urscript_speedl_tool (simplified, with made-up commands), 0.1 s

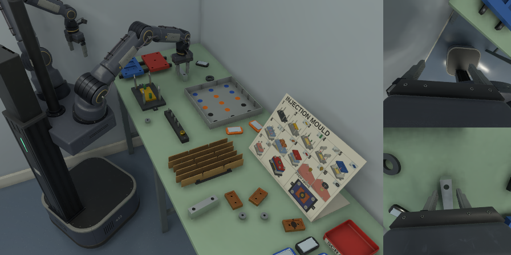R -53 1013 1593, -1 100 0, -90 -1 -45, 46. L -636 898 1626, 0 100 0, 80 0 -60, 110. Base. Camera 1058, 0 67 74, 100 0 0

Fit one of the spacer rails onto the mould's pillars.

right: speedl(in_tool([0.000, -0.001, 0.008, 0.00, 0.00, 0.00]), a=5)
right: rq_move(149)
left: speedl(in_tool([0.000, 0.000, 0.000, 0.00, 0.00, 0.00]), a=5)
left: rq_move(0)
set_base([0.000, 0.000, 0.00])
